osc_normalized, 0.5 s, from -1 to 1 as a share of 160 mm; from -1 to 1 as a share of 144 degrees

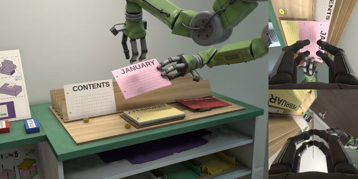R 457 159 991, 0 99 -14, -67 10 73, 0, tips 18 -4 145, 18 6 146, -18 5 146, -18 -5 145. L 438 288 1067, 33 -13 -94, 95 5 32, 17, tips 18 17 147, 18 -17 147, -18 -17 147, -18 16 147. Base. Camera -649 799 1257, 88 -41 -25, -43 -90 -3

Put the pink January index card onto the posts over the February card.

[-0.135, -0.079, -0.173, -0.001, 0.134, -0.018, 1.00, 0.000, 0.000, 0.000, 0.000, 0.000, 0.000, 0.000, 0.000, 0.000, 0.000, 0.000, 0.000, 0.000, 0.000, 0.000, 0.000, 0.000, 0.000, 0.72, 0.000, 0.000, 0.000, 0.000, 0.000, 0.000, 0.000, 0.000, 0.000, 0.000, 0.000, 0.000, 0.000, 0.000, 0.000]
